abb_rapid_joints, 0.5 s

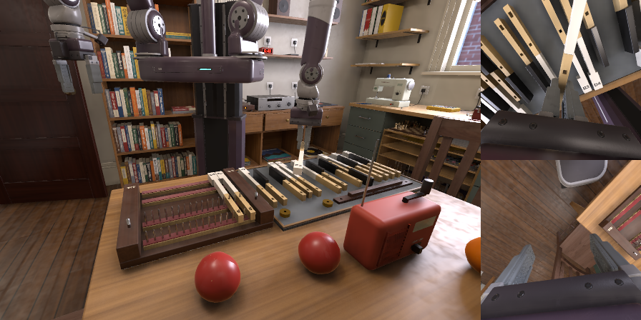R joints 6 18 13 128 0 20 -6, 347 -220 296, 0 0 -100, 0 100 0, 94. L joints 74 14 76 93 20 -3 86, 117 399 117, -2 0 -100, -1 -100 0, 11. Torso joints 822. Base. Camera 861 391 341, -90 -25 -36, -27 96 1
T_ROB_R: MoveAbsJ [6.2,18.4,13.3,128.3,-0.4,20.0,-5.8], vmax, fine, tool0;
T_ROB_R: g_MoveTo 94.0;
T_ROB_L: MoveAbsJ [73.9,14.1,76.3,92.8,19.7,-3.2,85.7], vmax, fine, tool0;
T_ROB_L: g_MoveTo 10.9;
Set_torso [821.8];
Set_base [0.0,0.0,0.0];

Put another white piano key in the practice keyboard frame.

T_ROB_R: MoveAbsJ [6.2,18.5,13.3,128.2,-0.2,20.1,-6.0], vmax, fine, tool0;
T_ROB_L: MoveAbsJ [43.2,15.5,75.3,90.8,11.1,-1.2,79.4], vmax, fine, tool0;
T_ROB_L: g_MoveTo 0.0;
